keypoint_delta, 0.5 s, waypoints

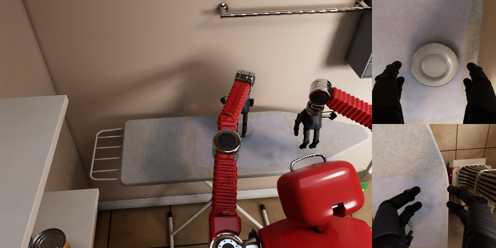R 457 943 895, -1 100 0, 5 0 -100, 54, tips 18 -35 147, 18 35 147, -18 35 147, -18 -35 147. L 227 1010 1066, 0 100 0, 9 0 100, 126, tips 19 75 147, 18 -74 147, -18 -73 147, -18 74 147. Camera 1944, -1 69 72, 100 1 0

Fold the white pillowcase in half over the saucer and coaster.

R500499500501500505501500496t500500500i500500500m500500500r500500500 L501494500498501500498500500t500500501i500500500m500500500r500500500
